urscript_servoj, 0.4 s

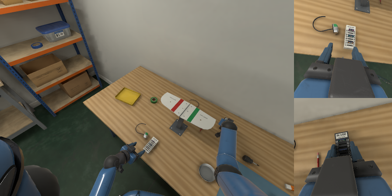R joints 21 25 55 -13 -36 18, 679 -478 55, 61 -38 -70, -53 -85 0, 45. L joints -3 -29 114 34 -44 -46, 394 113 67, 64 -42 -64, -54 -84 0, 64. Torso joints 748. Base. Camera 109 12 872, 66 11 -75, 16 -99 0
servoj([0.3668, 0.4397, 0.9686, -0.2284, -0.6290, 0.3168]) # right
rq_move(132) # right
servoj([-0.0535, -0.5041, 1.9825, 0.5869, -0.7658, -0.7997]) # left
rq_move(81) # left
set_torso([0.748])
set_base([0.000, 0.000, 0.0000])

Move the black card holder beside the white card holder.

servoj([0.3461, 0.1881, 1.4211, -0.2034, -0.8273, 0.2834]) # right
rq_move(158) # right
servoj([-0.0527, -0.5047, 1.9826, 0.5880, -0.7657, -0.8012]) # left
set_base([0.000, 0.000, 0.0002])
